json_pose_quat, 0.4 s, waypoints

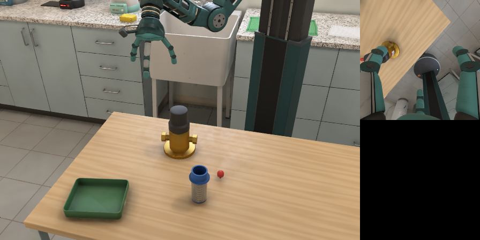R 580 -112 1109, 4 -1 -100, -80 -60 -3, 148, tips 0 -84 153, 73 42 153, -73 42 153. Base. Camera 1294 717 1603, -60 -58 -55, -69 72 -1
{"arm": {"position": [0.580, -0.112, 1.109], "rotation": [0.005, -0.895, 0.445, -0.018], "gripper": 0.148, "thumb": [0.000, -0.084, 0.153], "index": [0.073, 0.042, 0.153], "middle": [-0.073, 0.042, 0.153]}, "base": [0.000, 0.000, 0.000]}

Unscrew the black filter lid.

{"arm": {"position": [0.586, -0.071, 1.109], "rotation": [0.006, -0.910, 0.415, -0.018]}, "base": [0.000, 0.000, -0.059]}
